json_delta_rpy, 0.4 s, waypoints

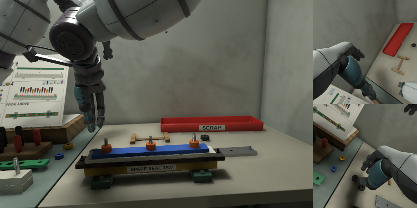R 566 253 102, 1 0 -100, 82 57 0, 22, tips 22 39 152, 34 82 154, 9 82 154. L 676 360 313, 0 0 -100, -100 0 0, 119, tips 21 13 152, 30 -130 154, 6 -130 154. Base. Camera 231 -173 242, 83 53 -17, 53 -85 -3

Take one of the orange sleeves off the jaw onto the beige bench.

{"right": {"position": {"x": -38.2, "y": -71.0, "z": 30.0}, "rotation": {"roll": -0.2, "pitch": 0.2, "yaw": 0.0}, "grip": 0.28, "thumb": {"thumb_x": -0.5, "thumb_y": -8.1, "thumb_z": 1.7}, "index": {"index_x": 0.5, "index_y": 2.5, "index_z": 0.7}, "middle": {"middle_x": 0.4, "middle_y": 3.6, "middle_z": 1.1}}, "left": {"position": {"x": 0.1, "y": -0.2, "z": -1.6}, "rotation": {"roll": 0.1, "pitch": 0.0, "yaw": 0.0}}, "base": {"forward": -0.2, "left": -0.1, "turn_left": 0.0}}
